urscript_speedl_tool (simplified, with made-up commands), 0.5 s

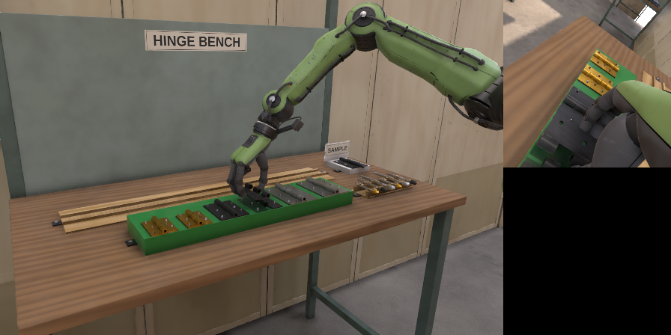R 6 349 949, 8 100 1, -85 8 -53, 41, tips 15 19 124, 24 75 125, 6 75 125, -10 43 56. Base. Camera 431, 1 29 96, 100 -2 0

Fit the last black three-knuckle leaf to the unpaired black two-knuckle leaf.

speedl(in_tool([-0.001, -0.012, 0.021, -0.03, -0.03, 0.00]), a=5)
rq_move(185)
set_thumb([0.000, 0.000, 0.000])
set_index([0.000, 0.000, 0.000])
set_middle([0.000, 0.000, 0.000])
set_ring([0.000, 0.000, 0.000])
set_base([0.000, 0.000, 0.000])
